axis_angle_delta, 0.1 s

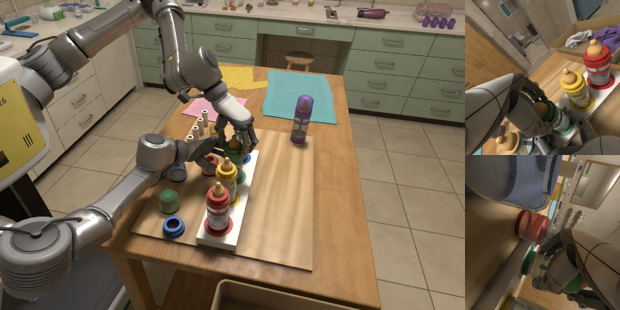R 664 238 931, 92 2 -39, -3 100 0, 47, tips 13 19 134, 25 81 135, 7 81 135, -11 81 132. L 670 237 1004, 0 0 -100, -99 14 0, 46, tips 13 -18 134, 26 -80 135, 7 -80 135, -11 -47 60. Base. Camera 858 -357 1499, -24 73 -64, 94 33 2

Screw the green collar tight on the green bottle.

right position: 0.0 0.0 0.0; gripper: 3.1; thumb: -0.1 4.3 -1.4; index: -0.2 -2.4 -0.6; middle: -0.1 -1.5 -0.4; ring: 0.0 -0.7 -0.1
left position: 0.0 0.1 0.0; rotation: -0.01 0.00 -1.00 11.0; gripper: 3.1; thumb: 0.4 -4.3 -1.4; index: -0.4 2.3 -0.6; middle: -0.1 2.2 -0.7; ring: 0.0 0.0 0.0
base: 0.0 0.0 0.0
